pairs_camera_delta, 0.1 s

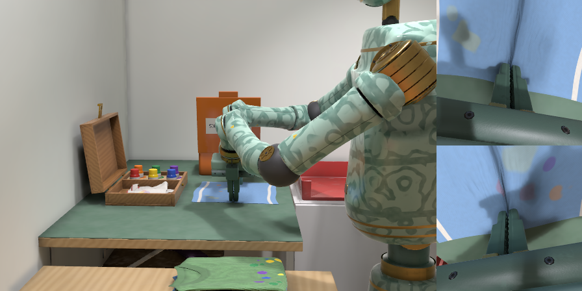R 62 105 1823, 3 93 37, -99 -1 11, 2. L 42 136 1617, 3 88 47, 99 2 -11, 2. Base. Camera 399, 0 -99 -15

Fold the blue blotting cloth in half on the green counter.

R: position x=-4 y=-8 z=-1 rotation rx=+0.1 ry=+0.1 rz=+0.1 grip=+1 | L: position x=-4 y=-9 z=-1 rotation rx=-0.3 ry=-0.1 rz=+0.2 grip=+1 | base forward=+0 left=+0 turn_left=+0.0
